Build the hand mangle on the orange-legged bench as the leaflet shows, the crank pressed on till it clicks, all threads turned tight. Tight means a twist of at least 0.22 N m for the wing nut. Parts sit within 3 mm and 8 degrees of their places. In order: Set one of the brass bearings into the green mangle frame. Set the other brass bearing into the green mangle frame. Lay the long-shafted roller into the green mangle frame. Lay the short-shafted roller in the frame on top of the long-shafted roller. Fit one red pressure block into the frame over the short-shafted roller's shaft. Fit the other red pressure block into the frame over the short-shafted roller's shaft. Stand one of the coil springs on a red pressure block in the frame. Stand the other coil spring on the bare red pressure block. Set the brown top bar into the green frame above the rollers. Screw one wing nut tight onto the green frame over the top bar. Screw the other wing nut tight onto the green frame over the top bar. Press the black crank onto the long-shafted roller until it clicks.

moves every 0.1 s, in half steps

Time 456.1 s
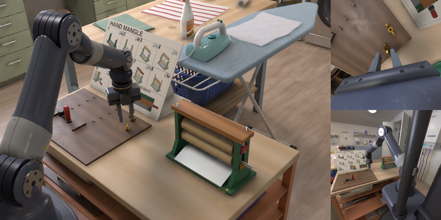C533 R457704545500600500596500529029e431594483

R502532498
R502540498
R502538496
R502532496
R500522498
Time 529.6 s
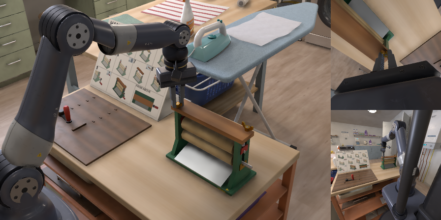C533 R503669512501600499402501481013e443583458

R498498498502608498500
R498498498502606498500
R498498498502598498500
R498498498502562500500
R498498498502522500500
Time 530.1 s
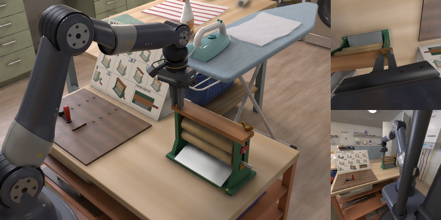C533 R503669512501600500422501562013e443583458

hold
hold
R498498498500468500533
R498500498500434500500
R500500498500412500500
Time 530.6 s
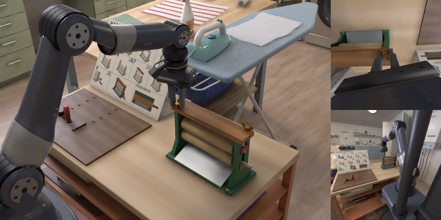C533 R503669512501600500410501544026e443583458

R500498498500402500500
R500498498500398500500
R500498498500398500500
R500498498500398500500
R498498498500398500500
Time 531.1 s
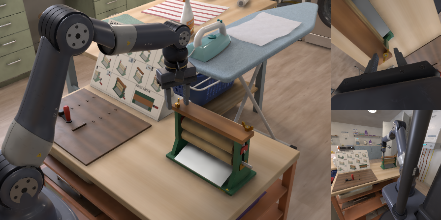C533 R503669512501600500412501453046e443583458

R498500498498398502500
R500500498498400502500
R500500500500398500500
R498500498500398500500
R498498498500398500500
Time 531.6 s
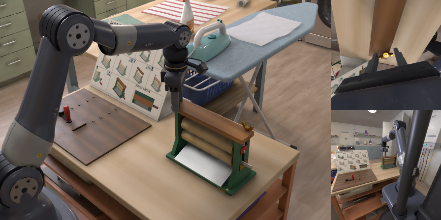C533 R503669512500600500486500401046e443583458

R500498498500400500500
R500498498500416500500
R498500498498436500460
R498500498498464500460
R500498498500486500460
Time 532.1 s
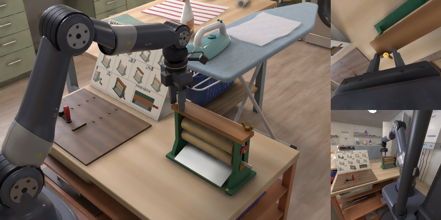C533 R503669512500600499551499414034e443584459

R500498498500496500466
hold
hold
hold
hold
hold
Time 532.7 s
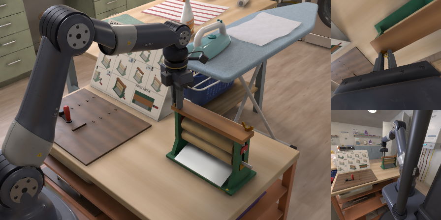C533 R503669512500600499553499415013e443584459

R498500498500546500500
R498500498502592500500
R498500498502608500500
R498500498502608500500
R498500498500608498500
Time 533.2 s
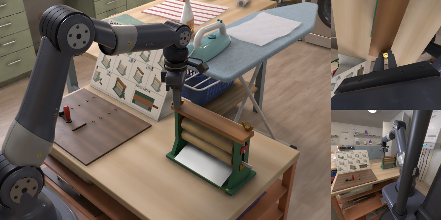C533 R503669512500600500472500404013e443584458

R498500498500608498500
R498500498502608498500
R498500498502606498500
R498500498502588500500
R498500498500566500500
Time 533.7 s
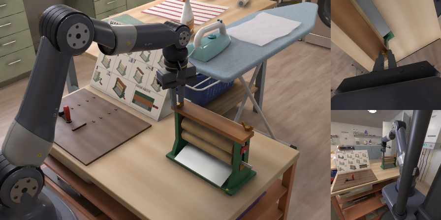C533 R503669512501600500408501462013e443583458

R498500498500538500500
hold
hold
R498500498500502500513
hold
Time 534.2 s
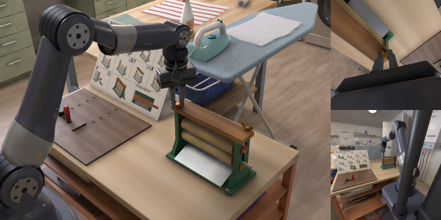C533 R503669512501600499404500472021e443584458

hold
hold
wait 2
R498478498
R492462502
R464466518494492498500
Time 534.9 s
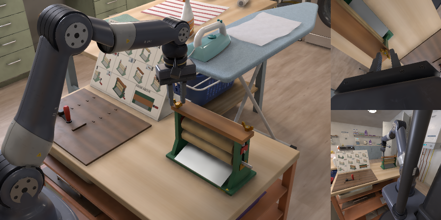C533 R502666512501600500404500472026e442583458

R436482534488484496512
R418502546486478494500
R412516548486476494500
R408522548484478494500
R410524548484478492500
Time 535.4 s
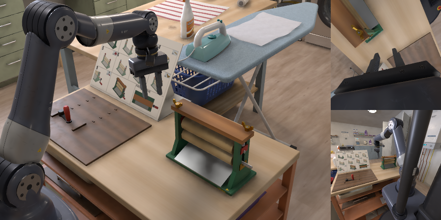C533 R481667524507599487411501454038e432582465

R408526550486476492500
R408524550486476492500
R410524548486478492500
R412524548488478490500
R410524548488476490500
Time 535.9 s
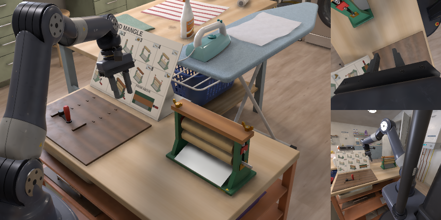C533 R456674538520595477423501436038e421586476

R410524548488476490500
R412524548490478488500
R410524548490478488500
R410522548490476488500
R412524548490476488500
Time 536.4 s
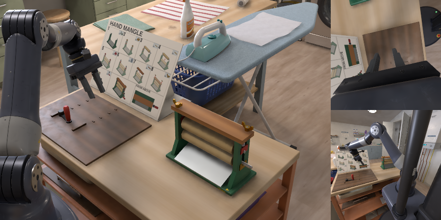C533 R432680551536589473439501421038e408595489

R412524548490476486500
R412524548492478486500
R410524548492478486500
R412524546492476486500
R420524542494478486500
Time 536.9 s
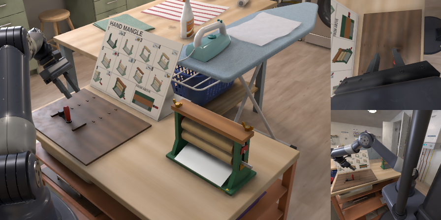C533 R408687565553581475458500409038e391611501

R428522538496482488500
R442520532496484490500
R454520524498486492500
R470520514498492494500
R486518506500496496500
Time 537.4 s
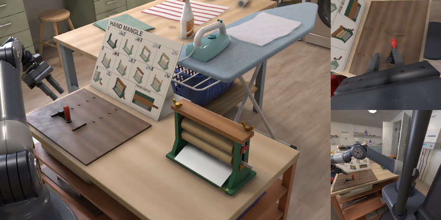C533 R393693573563575480470500404038e380627507

R498514502
R500504498
hold
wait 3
R504498498
hold
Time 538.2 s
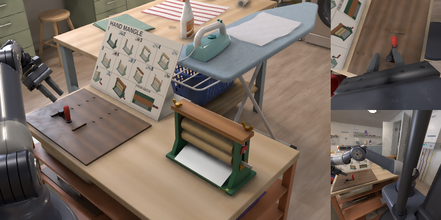C533 R392695574564574481471500404038e380628507

hold
hold
R502514496
R502532496
R502546496498498500500
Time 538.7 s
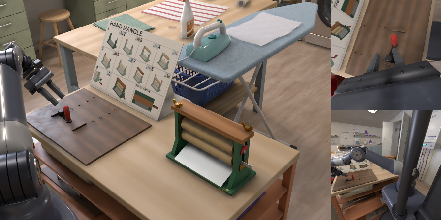C533 R393700573564574481471500404038e380629507

R502550498
R502548498
R500542498
R500530498
R500520498
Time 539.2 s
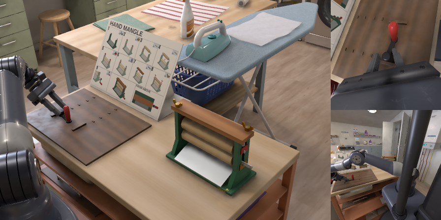C533 R393711573564574481472499404038e379636509

hold
R500502496
R500498498500500500462
R500498498
hold
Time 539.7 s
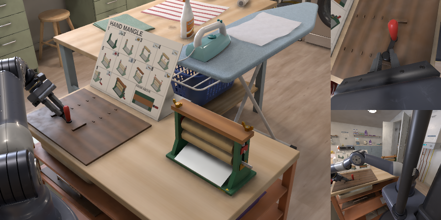C533 R393712573564574481472499404024e379637510

hold
hold
hold
R502478498
R502456496502500502500
R512434488504500504500
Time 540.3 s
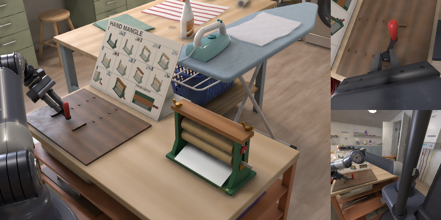C533 R393706573563575482472500404023e379633509

R524428476506500506500
R546438456510500510500
R566460436512500514500
R582476422514500518500
R586486416516500518500
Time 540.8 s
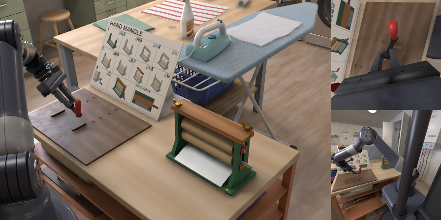C533 R409694558554584491472507404023e390603495

R590490412516500518500
R590490412516500518500
R592490412516500518500
R592492412518500518500
R592492410518500518500
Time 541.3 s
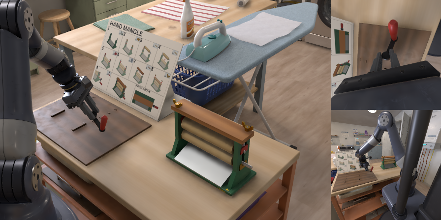C533 R434693535538592506470519406023e407582473

R590490412516498516500
R592490412516500516500
R592492414518500516500
R578492426516500514500
R560494442510500510500
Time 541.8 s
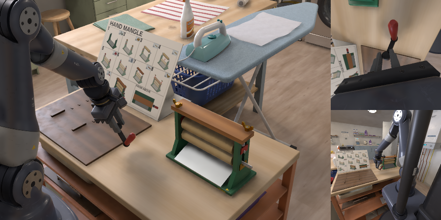C533 R457691514524595521467529410023e417573451

R548496452508500508500
R544496456508500508500
R546494456508498508500
R546494456508498508500
R546496456510500508500
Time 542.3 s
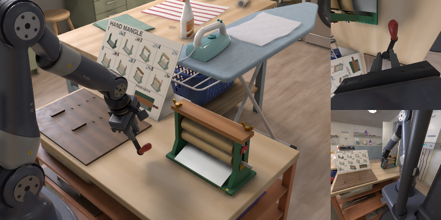C533 R469690502516594529465533412023e421572444

R546496456510500508500
R560496442510500510500
R580494424514498514500
R590494414518498516500
R592492412520500516500
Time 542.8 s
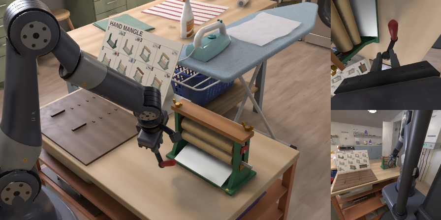C533 R489688484504590543461541418023e432573437

R592494414518500514500
R592494414518498514500
R592494412518498516500
R590494414518500516500
R594494416520500516500
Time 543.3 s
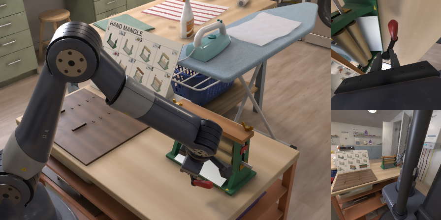C533 R514686461491581558454549425023e454582427

R596496421520500514500
R602504441520500514500
R612514467520500516500
R614526499520500514500
R608530523518500512500
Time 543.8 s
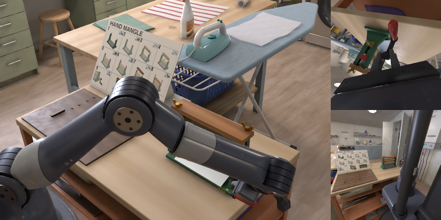C533 R544690451479566572447555435023e479608416

R592528536516500512500
R578526538516500510500
R560522540514502508500
R542518540512502506500
R518510536
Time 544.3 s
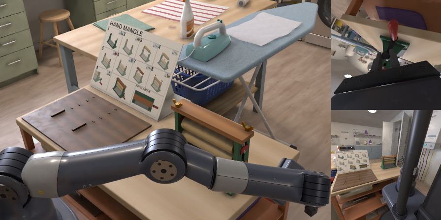C533 R561697460474555579443557441023e494641418

R496502528
R488496518502500500500
R492498508
R496498502500500500500
hold
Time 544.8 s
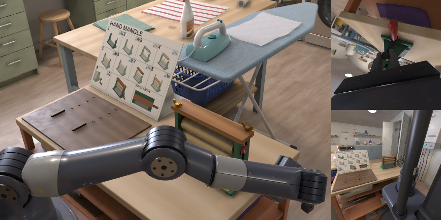C533 R560697464474554580442558442023e494641420

hold
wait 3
R496496500
R494496502
hold
hold
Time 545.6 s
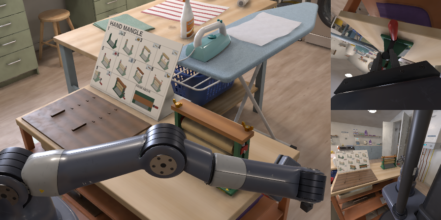C533 R559697464474555580443558442023e494639420

R498500498
R498500500
R496498502500502498500
R494498506500502496500
R492496508
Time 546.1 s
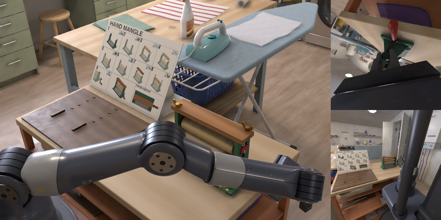C533 R559697464475555580443558442023e493637421

R490496508
R490498506
R490498506
R492498506
R492496506
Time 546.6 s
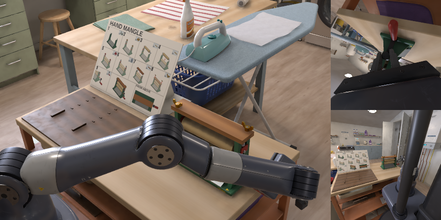C533 R557697466476555580443558442023e492634422

R490498508
R490498508
R490498508
R490498506
R490498506
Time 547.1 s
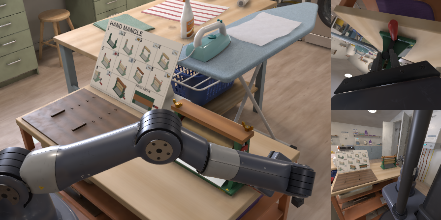C533 R555697468475555580443558442023e492631423

R492498506
R492498504
R492498506
R490498506
R490498506
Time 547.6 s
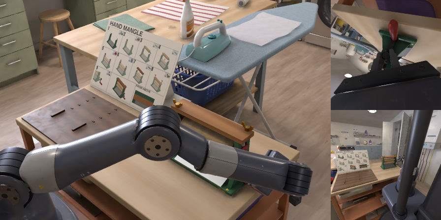C533 R554697469476555580443559443023e491629423

R490498508
R496498500500500500500
hold
hold
hold
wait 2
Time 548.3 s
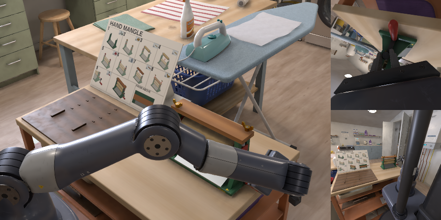C533 R554697469476555580443559443023e491629423

R498498498500498500500
R502498496
R502498494
R504498494
hold
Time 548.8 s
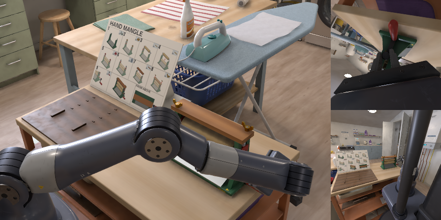C533 R554697469475555580443558442023e491630423

hold
hold
R498498500500500500500
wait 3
R498498498500500500517
hold
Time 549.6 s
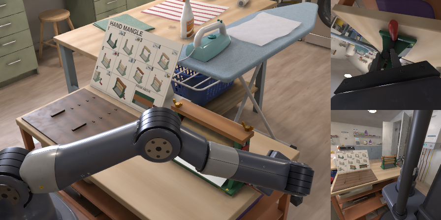C533 R554697469475555580443558442032e491631423

hold
hold
R500496496
R504488482500500498500
R508478468500500498525
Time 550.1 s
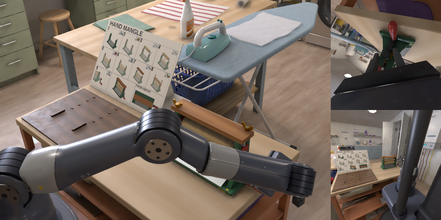C533 R555695466476555580443559442040e491631422

R512464456
R512456452
R512446452
R510444456
R508448462
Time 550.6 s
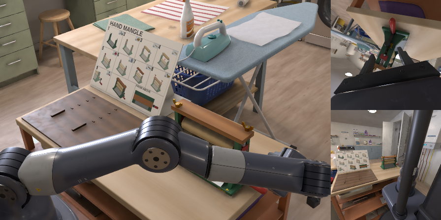C533 R559683454476556580443559442065e491631416

R508456470
R506466476
R502476482
R500486492
hold
